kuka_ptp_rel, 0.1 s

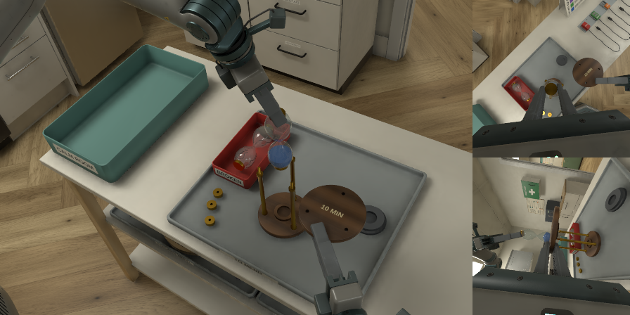R joints 14 16 -19 95 -81 50 17, 616 1 219, 36 93 0, 0 0 -100, 10. L joints 103 42 -102 110 -99 72 -124, 657 187 365, 33 -9 -94, -25 -97 0, 31. Torso joints 858. Base. Camera 309 -376 1015, 27 60 -76, 84 -52 -11

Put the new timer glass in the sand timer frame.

R: PTP_REL {A1 -0.02, A2 -0.04, A3 0.02, A4 -0.14, A5 0.07, A6 0.04, A7 -0.18}
R: GRIP(0.0)
L: PTP_REL {A1 -0.72, A2 -0.05, A3 -0.58, A4 0.09, A5 -0.97, A6 -0.77, A7 0.41}
L: GRIP(25.9)
SET_torso({t1 0.9})
